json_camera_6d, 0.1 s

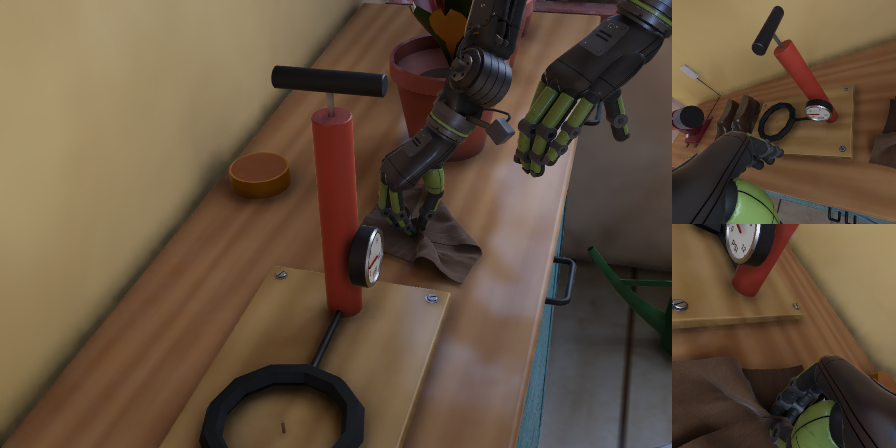R 109 1 1208, 8 82 56, -95 23 -20, 2, tips 16 38 123, 21 54 125, 4 56 125, -13 54 122, -29 57 110. L 251 -85 914, 6 83 56, 93 -25 26, 96, tips 15 12 123, 21 -106 124, 4 -106 125, -13 -107 122, -28 -104 102. Camera 700, -6 -83 -56
{"right": {"position": [0.109, 0.001, 1.208], "rotation": [0.292, 0.519, -0.803, -0.953, 0.231, -0.198], "gripper": 0.002, "thumb": [0.016, 0.038, 0.123], "index": [0.021, 0.054, 0.125], "middle": [0.004, 0.056, 0.125], "ring": [-0.013, 0.054, 0.122], "little": [-0.029, 0.057, 0.110]}, "left": {"position": [0.251, -0.085, 0.914], "rotation": [-0.350, -0.506, 0.788, 0.934, -0.246, 0.257], "gripper": 0.096, "thumb": [0.015, 0.012, 0.123], "index": [0.021, -0.106, 0.124], "middle": [0.004, -0.106, 0.125], "ring": [-0.013, -0.107, 0.122], "little": [-0.028, -0.104, 0.102]}}

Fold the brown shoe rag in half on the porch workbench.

{"right": {"position": [0.107, 0.002, 1.208], "rotation": [0.292, 0.519, -0.803, -0.953, 0.231, -0.197], "gripper": 0.035, "thumb": [0.015, 0.021, 0.124], "index": [0.021, 0.074, 0.125], "middle": [0.004, 0.072, 0.125], "ring": [-0.013, 0.072, 0.122], "little": [-0.028, 0.074, 0.110]}, "left": {"position": [0.251, -0.085, 0.914], "rotation": [-0.350, -0.506, 0.788, 0.934, -0.247, 0.257], "gripper": 0.096, "thumb": [0.015, 0.012, 0.123], "index": [0.021, -0.106, 0.124], "middle": [0.004, -0.106, 0.125], "ring": [-0.013, -0.107, 0.122], "little": [-0.028, -0.104, 0.102]}}
